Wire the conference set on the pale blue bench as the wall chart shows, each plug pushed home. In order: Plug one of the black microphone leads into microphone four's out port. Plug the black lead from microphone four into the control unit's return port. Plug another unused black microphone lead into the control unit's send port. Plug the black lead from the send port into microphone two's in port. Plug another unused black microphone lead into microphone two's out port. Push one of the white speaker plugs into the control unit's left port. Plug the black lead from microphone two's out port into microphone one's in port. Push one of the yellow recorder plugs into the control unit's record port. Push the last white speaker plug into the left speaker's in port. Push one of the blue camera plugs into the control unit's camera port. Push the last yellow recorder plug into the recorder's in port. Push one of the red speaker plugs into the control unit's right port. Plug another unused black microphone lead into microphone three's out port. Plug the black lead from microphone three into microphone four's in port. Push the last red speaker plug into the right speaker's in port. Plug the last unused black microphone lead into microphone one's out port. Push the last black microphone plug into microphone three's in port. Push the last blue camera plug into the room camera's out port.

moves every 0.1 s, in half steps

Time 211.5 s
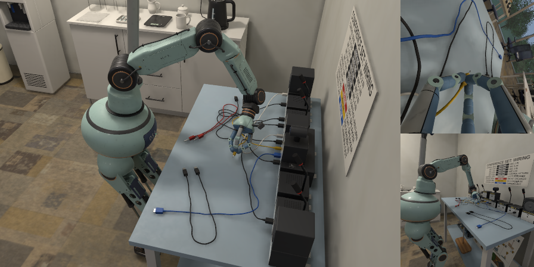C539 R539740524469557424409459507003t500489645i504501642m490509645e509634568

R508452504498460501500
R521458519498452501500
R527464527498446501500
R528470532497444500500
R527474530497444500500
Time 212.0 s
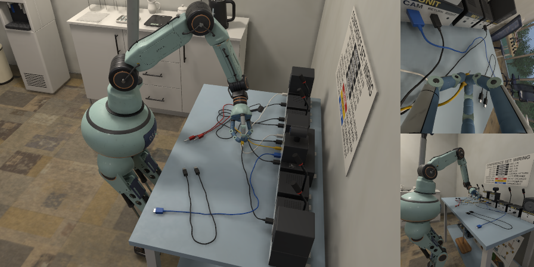C539 R546729530508555417416459465003t500489645i503501642m490509645e500620573

R527478530497444500500
R527480530499444498500t500511495i493496495m514488491
R525480529500444500500
R527482527500444500500t500512494i491495494m516487489
R530484525499444498500t500514492i489494492m518486487
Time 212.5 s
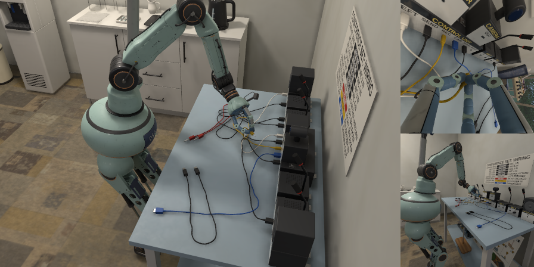C539 R555723538549554431445458428003t500489645i503501642m490509646e492610574

R532486524499446498500t500515491i488494491m519485486
R536486523499446498500
R537488520500450497500
R542490517500452497500
R547494513500452497500
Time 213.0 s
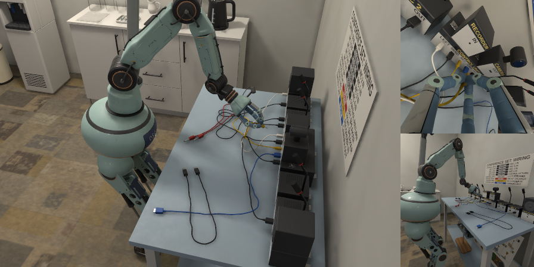C539 R566720545576552461484457411002t500489645i503501641m490509646e489606567

R546500509500460497500
R540504504500470497500
R537504500500478497500
R535506497500486500500
R526506496500492500500t500509496i494497497m513488491
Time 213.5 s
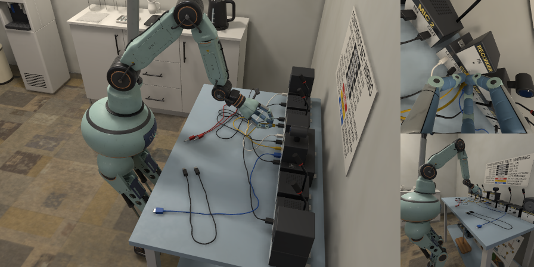C539 R577721546583551479504457410002t500489645i503501641m490509646e491608561

R519506496t500509495i495498497
R512504496
hold
R502500499
hold
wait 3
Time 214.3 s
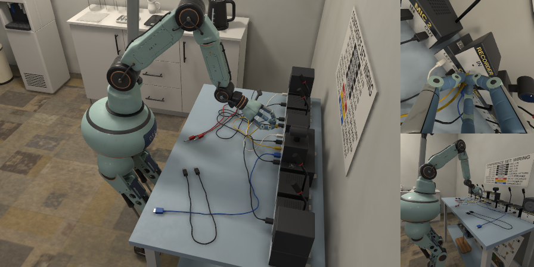C539 R579722545584551480504457410003t500489645i503501642m490509646e492610560

R511500502505502487500
R520502503509504474500
R514504502506504481500t500511494i493497496m514488490
Rt500510495i495498497m513488491
R498498501500500497500
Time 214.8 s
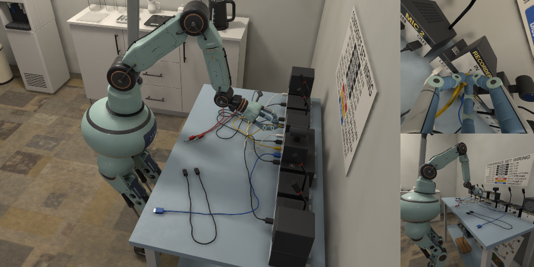C539 R582722546589541479497461408003t500489645i503501642m490509646e496614560

R497500500
hold
hold
hold
hold
R506500498
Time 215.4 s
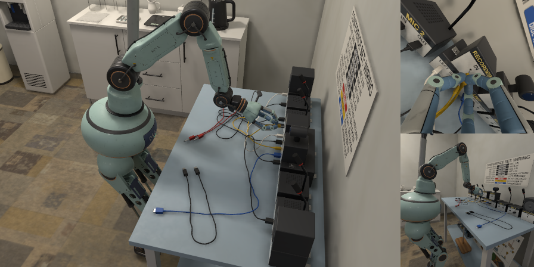C539 R582722546589540480497461408003t500489645i503501642m490509646e496615560

R510500497
R510500497
R510500497
R510500497
R513498498t500512494i493497496m515487489
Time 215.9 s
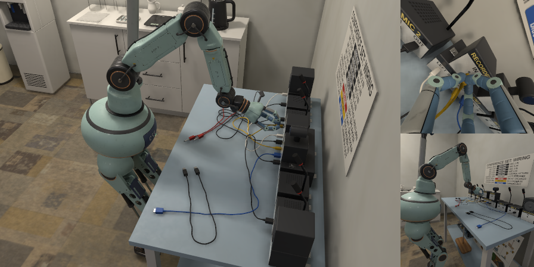C539 R584722545589541480497461408003t500489645i503501641m490509646e497615559

Rt500513492i491496494m518486487
Rt500515491i489495493m519484485
hold
hold
Rt500518489i486493489m524482481
R502502499t500519488i485492488m525482479
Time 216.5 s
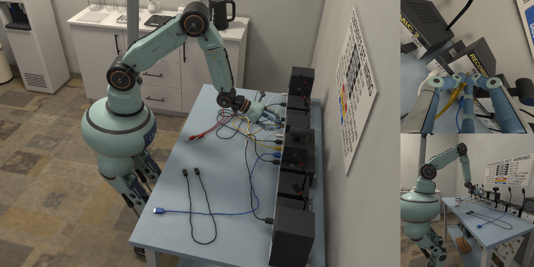C539 R585722545589541480497461408002t500489645i502501641m490509645e497615559

R503502500
R507502500m525481479
R510502497
R515502497
R518502497
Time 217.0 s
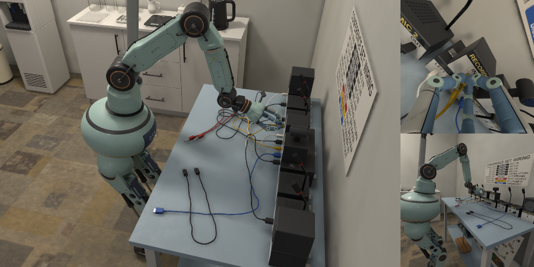C539 R586722544589541480497461408001t500489644i502501641m490509645e497616559

R519502496
R524502495
hold
Ri484491488m525483481
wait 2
R504502499
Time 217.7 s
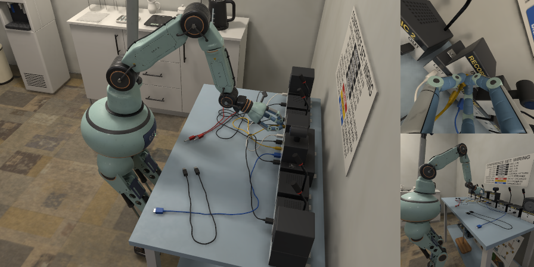C539 R587722544589541480497461408001t500489644i502501641m490509645e497616559

R497502502t500514492i488493491m519486486
R497502502t500505498i496498497m507495497
Rt500499500i501500499m499500500
Rt500497500i502501500m497501500
Rt500495500i504502500m496501500
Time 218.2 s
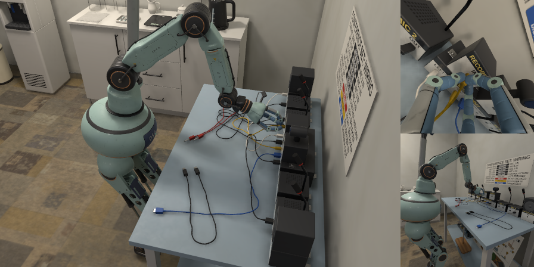C539 R586722544589540480497461408006t500487645i504502641m488511646e497616559

Rt500492501i512507504m493501500
Rt500493501i513508504m492501500
Ri511507504m495500500
Rt500496501i508505503m496501501
R496496501
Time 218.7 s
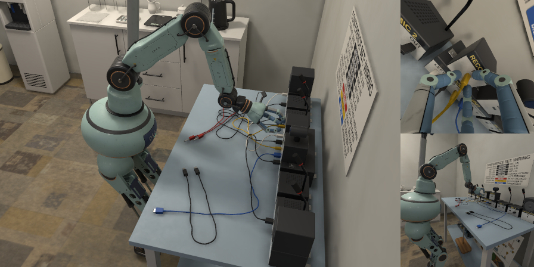C539 R586722545589541480497461408027t500478646i518510646m481512646e497616559

R487494502t500495500i506503501m496502500
R479488505t500496500
R471484508t500495500i505503500m496502500
R461482511501506502500t500494500i506503500m495503500
R454484515501514502500
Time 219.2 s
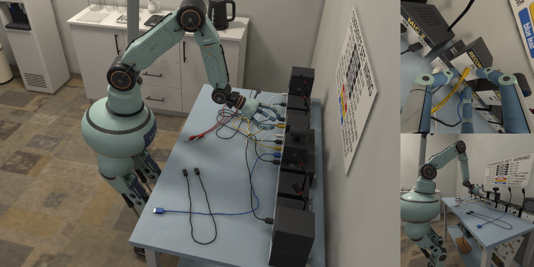C539 R578718547588541477494461408042t500471646i525514646m475514646e494611561

R451490521500524503500t500497500i503502500
R447498523498532504500
R452502522500538503500
R455506520500540503500
R458508520499540506500
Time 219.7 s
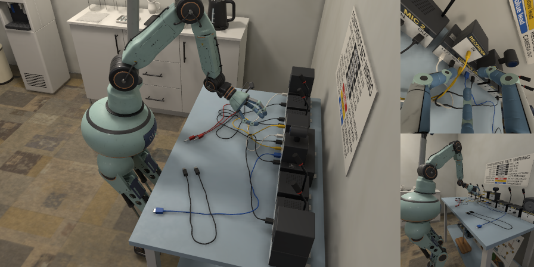C539 R564718552576544451467461414046t500469646i527516646m473516646e491608573

R461510521499542506500
R461510521501544504500
R462510520501546504500
R462512520502550503500
R461514521502552503500
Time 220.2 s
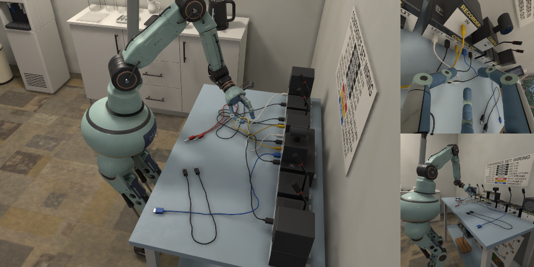C539 R553721557548547426436461434046t500469646i527516646m473516646e491611586

R460514524503554505500
R459514522503556505500
R461516521503556505500
R459516522505556504500
R458516520505556504500
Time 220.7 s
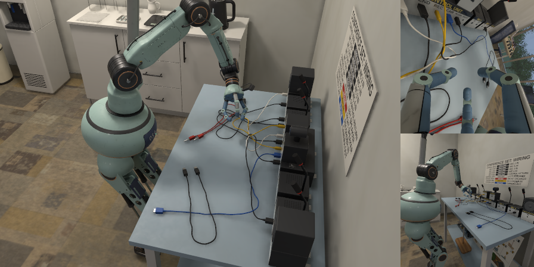C539 R540725562504552415413460471046t500469646i527516646m473516646e495619593

R457518519504556502500
R455520520504558502500
R454520518506556501500
R450522519506556501500
R447526518506556501500
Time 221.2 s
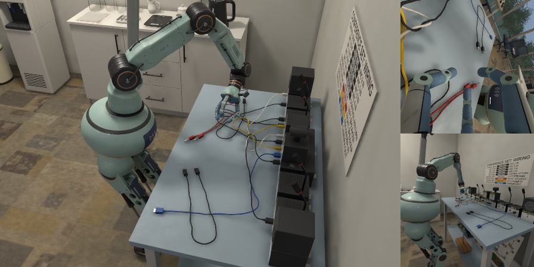C539 R525731568461555427410459517046t500469646i527516646m473516646e501627593

R450528516504548499500
R453526514504538499500
R459526507503528500500
R468524503502518499500
R480520502
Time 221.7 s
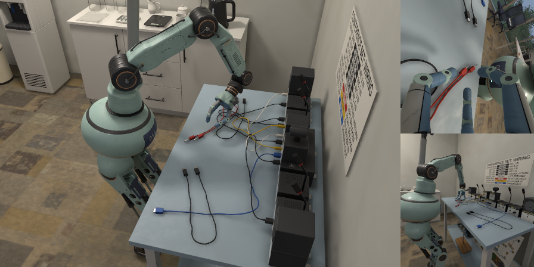C539 R514738572443558441418459539046t500469646i527516646m473516646e504630590

R487514499
R493510497
hold
R500502500
hold
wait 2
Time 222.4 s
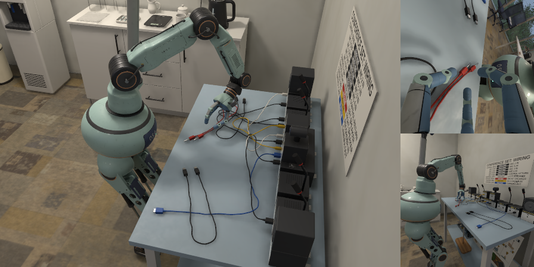C539 R513740571443558441418459540046t500469646i527516646m473516646e504631590

R487502492500502500500t500502500i498499500m502499500
R474504484t500506499i492495498m507495498
R462510478500504500500t500504500i496498500m504498500
R458516476500504500500t500504500i496498500m503498500
R472528481501504502500t500503501i498499501m502499501
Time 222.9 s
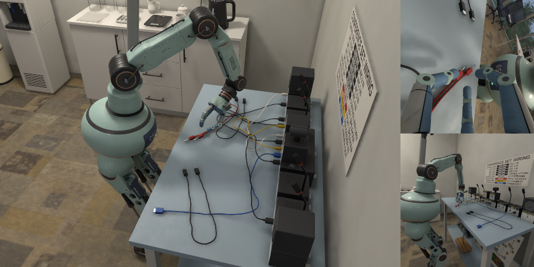C539 R505742567442558443419459542036t500474646i522513646m478513646e504629587

R487538492501504502500t500504501i497498501m503498501
R496536498t500504500i496498500m503498500
R500530500t500504500i496498500m504498500
R500520500t500505498i494497498m505497498
R500512500t500502500i499499500m502499500
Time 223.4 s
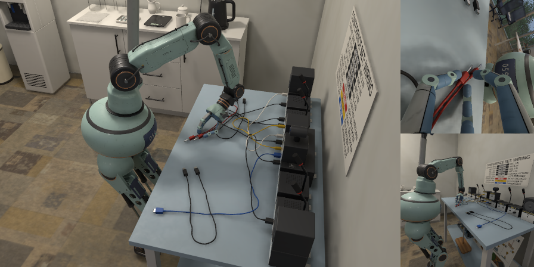C539 R503751566440557444420458543025t500480646i517510646m482510646e507636587

R500512500t500505498i494496497m506497497
R500514500t500499501i501500501m499500501
R500512500
R498508501500500500500t500494502
Rt500495503i497498501m500498502
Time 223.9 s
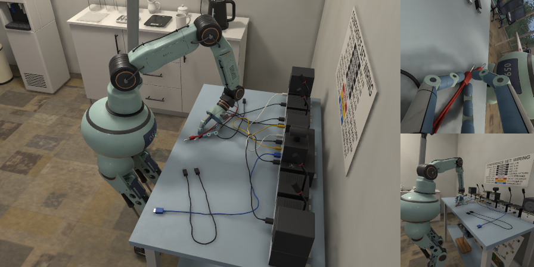C539 R503752566440557444420459543018t500485644i516509647m486510645e508637588

Rt500495502
Ri495497500m501497501
Rm503496500
Rt500499501i495497497m503496498
Rt500505499i489494493m510492494
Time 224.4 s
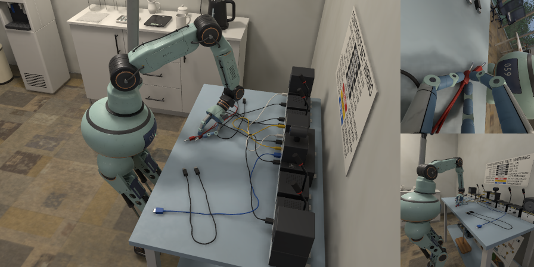C539 R503752566440557443420459543013t500485644i511506646m488510647e508637588

Rt500511496i483490489m516488489
Rt500510495i485492490m517487488
Rm516487489
Rt500510495i486492491
hold
hold
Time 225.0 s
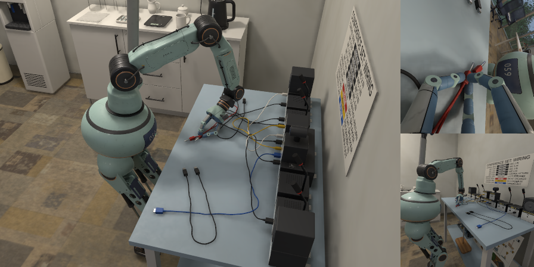C539 R503753566440557443420459543007t500487644i507504644m490509646e508638588

R495500496t500509496i487493492m514488490
R489494491t500508497i488493493m514489491
R484486484i489494493m513489491
R482480481t500506498i493496497m510491494
R478470479t500504498i497499499m506493496
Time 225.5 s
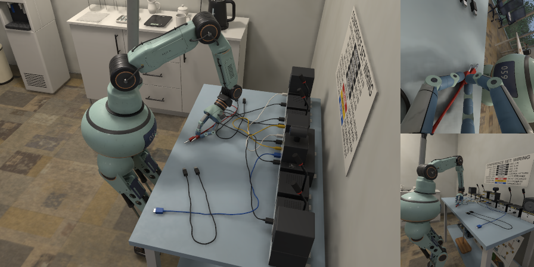C539 R500749563440557444420459543006t500485645i504502643m490508646e506634586

R473462475t500505498m508493496
R471454469500494500500t500510496i492496495m513490492
R477452465498484501500t500511495i491495494m514490491
R502460454498472501500
R529472447498460501500t500512494i489494492m516488489
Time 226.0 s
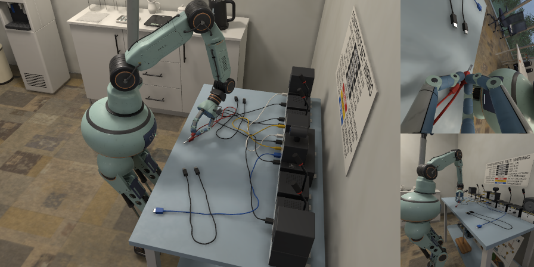C539 R497738552450557435414459530005t500486646i504502643m490508646e500621582

R546484445498452501500t500514492i487493490m518487487
R554492444498446501500t500515492i485492489m519486486
R554498449497444500500
R553500454497444500500t500515492
R551500458497444500500
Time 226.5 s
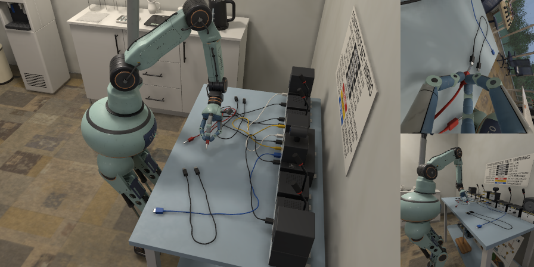C539 R512736537486556418410458487004t500486645i503501643m490508646e498618580

R550502459497444500500
R546502462499444498500
R545504463499446498500
R542504465499450498500
R539504469499452498500
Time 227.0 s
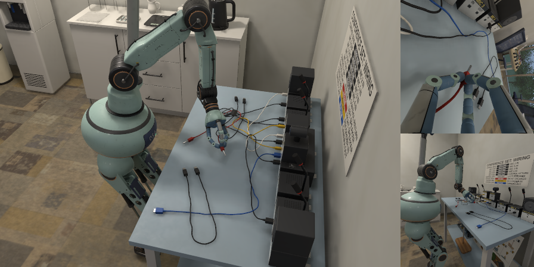C539 R525736527526554420426458447004t500486645i503501642m490508646e498616573

R539504469499454498500
R538506468499456498500
R538506468499456498500
R538506470502456499500i487493490m519486485
R541506471502458499500
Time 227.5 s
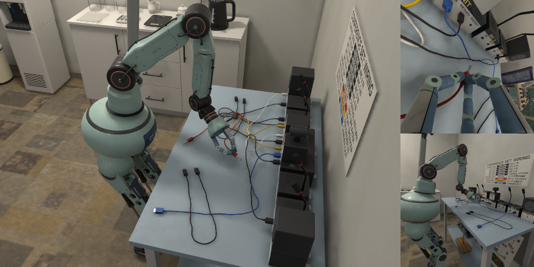C539 R536737518556553437453458423004t500486645i503501642m490508646e498617559

R543506467500458497500
R544508466500458497500
R549508465500456497500
R555510463500456497500
R556512462500458497500
